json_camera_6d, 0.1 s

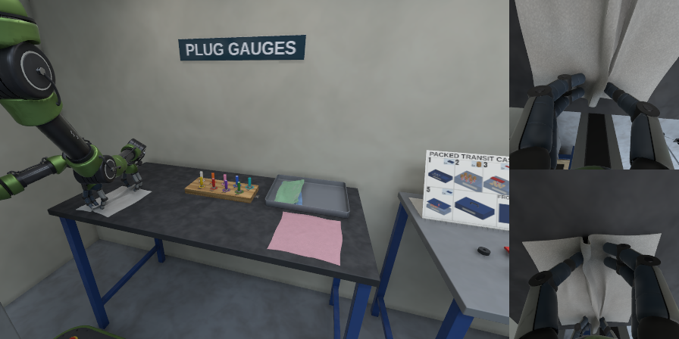R -646 96 1252, 1 93 38, 96 10 -26, 26, tips 0 -22 146, 12 21 146, -12 21 146. L -719 165 1082, -1 93 38, 96 12 -25, 26, tips 0 22 145, 12 -21 146, -12 -21 146. Base. Camera 577, 1 -93 -38
{"right": {"position": [-0.646, 0.096, 1.252], "rotation": [0.279, -0.362, 0.889, 0.960, 0.099, -0.261], "gripper": 0.026, "thumb": [0.000, -0.022, 0.146], "index": [0.012, 0.021, 0.146], "middle": [-0.012, 0.021, 0.146]}, "left": {"position": [-0.719, 0.165, 1.082], "rotation": [0.280, -0.360, 0.890, 0.960, 0.119, -0.254], "gripper": 0.026, "thumb": [0.000, 0.022, 0.145], "index": [0.012, -0.021, 0.146], "middle": [-0.012, -0.021, 0.146]}, "base": [0.000, 0.000, 0.000]}

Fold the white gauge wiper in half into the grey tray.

{"right": {"position": [-0.645, 0.099, 1.253], "rotation": [0.279, -0.362, 0.889, 0.960, 0.099, -0.261], "gripper": 0.027, "thumb": [0.000, -0.022, 0.146], "index": [0.012, 0.021, 0.146], "middle": [-0.012, 0.022, 0.146]}, "left": {"position": [-0.720, 0.167, 1.083], "rotation": [0.280, -0.360, 0.890, 0.960, 0.119, -0.254], "gripper": 0.026, "thumb": [0.000, 0.022, 0.145], "index": [0.012, -0.020, 0.146], "middle": [-0.012, -0.021, 0.146]}, "base": [0.000, 0.000, 0.000]}
